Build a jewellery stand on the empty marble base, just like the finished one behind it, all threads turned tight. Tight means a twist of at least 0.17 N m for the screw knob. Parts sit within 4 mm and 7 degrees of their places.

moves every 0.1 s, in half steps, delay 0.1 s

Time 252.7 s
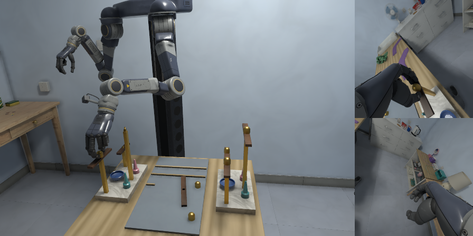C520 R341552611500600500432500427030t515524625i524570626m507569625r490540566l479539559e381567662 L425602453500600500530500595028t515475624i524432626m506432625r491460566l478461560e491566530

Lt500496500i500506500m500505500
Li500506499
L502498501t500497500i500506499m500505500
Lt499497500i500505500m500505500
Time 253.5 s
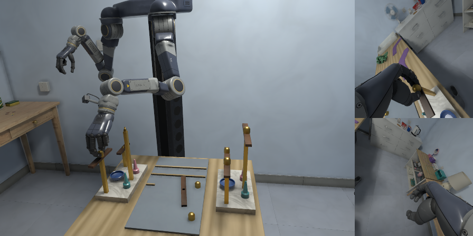C520 R341552611500600500432500427030t515524625i524570626m507569625r490540566l479539559e381567662 L425602453500600500530500595016t515471624i524441625m506440625r490460565l479461559e491566530

L502498501500506500500t503472489r500500497l501499497
L502498501500540500500t503472489i497514495m499515493r500500497
L501498502500578500500t503471489r500500497l501500498
L502500501500594500500t502467486i497517493m499516492r500500497l500500498
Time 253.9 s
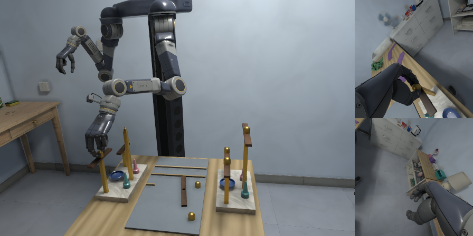C520 R341552611500600500432500427030t515524625i524570626m507569625r490540566l479539559e381567662 L425602453501600500549500587014t518469624i523440625m506440625r490460562l479460556e492565530

L502500501501594502500t500462482i497521491m499517491r500500497l500500498
L501498502501564502500t496463481i497522490l500500498
L501498502501526502500t493464482i498523490r500499497l500499498
Lt491466482i500525489m502514492l500499498
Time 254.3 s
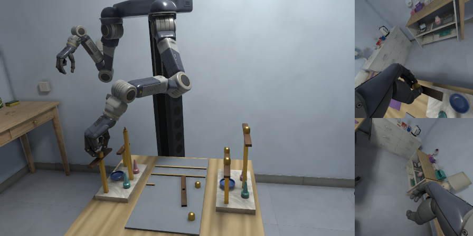C520 R341552611500600500432500427030t515524625i524570626m507569625r490540566l479539559e381567662 L425602453500600500588500548010t525466623i518438625m503444624r490460559l479460553e498560523

hold
Lt489467483i495522490r500499499l500499499
Lt487466483i498524489l500499499
hold
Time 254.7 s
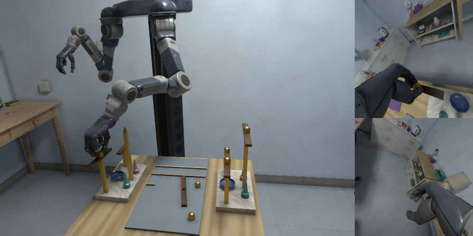C520 R341552611500600500432500427030t515524625i524570626m507569625r490540566l479539559e381567662 L425602453500600499588500548011t527467623i519438626m506443624r490458557l478459552e498560523

Lt493477491i502518494m500508496
Lt498496499i502504499m500501499
Lt500501500i501499500m500499500l500501501
Lt499502500i500498500m500497500
